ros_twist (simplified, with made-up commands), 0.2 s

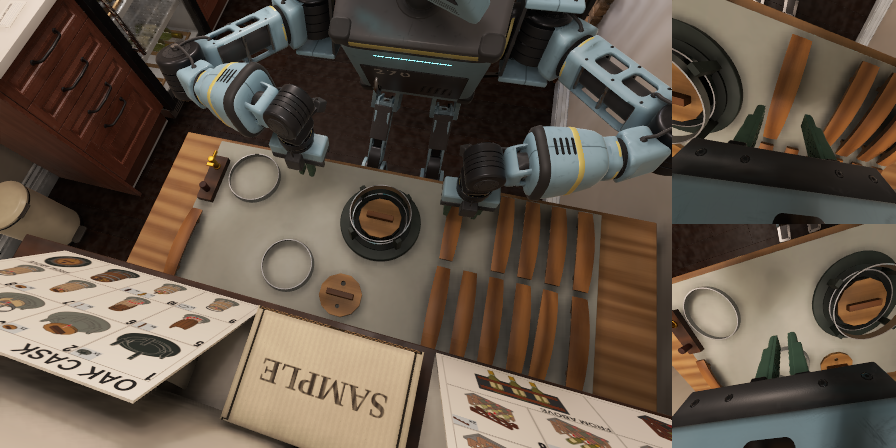R 431 -178 201, -1 -3 -100, 2 100 -3, 13. L 415 179 107, 0 0 -100, -7 100 0, 52. Base. Camera 790 72 929, -31 -19 -93, -27 96 -11

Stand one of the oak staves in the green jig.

right_twist: {linear: {x: -0.022, y: -0.232, z: 0.071}, angular: {x: 0.07, y: 0.01, z: 0.00}}
right_gripper: {position: 0.013}
left_twist: {linear: {x: -0.004, y: -0.015, z: -0.026}, angular: {x: 0.01, y: 0.01, z: -0.26}}
left_gripper: {position: 0.052}
cmd_vel: {linear: {x: 0.000, y: 0.000}, angular: {z: 0.00}}
